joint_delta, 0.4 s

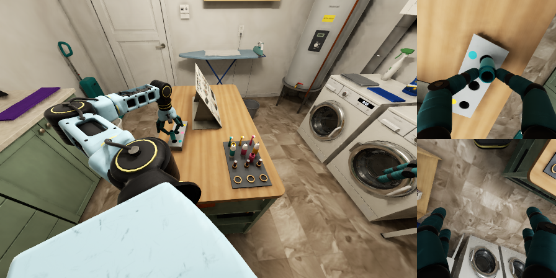R joints 108 12 -96 57 -74 97 135, 565 -70 286, 0 0 -100, 0 100 0, 112, tips 19 -66 131, 19 66 131, -19 66 131, -19 -66 131. L joints 93 122 -100 95 88 -83 -35, 209 642 105, 0 -1 -100, -99 15 0, 21, tips 19 20 131, 19 -18 131, -19 -63 131, -19 63 131. Torso joints 752. Base. Head 59 45. Camera 94 72 594, 36 60 -71, 86 -52 0

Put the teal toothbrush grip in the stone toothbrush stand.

R500499500499500501500500 L497497494492498510496486t500495499i500507497m500500500r500500500 B500500500
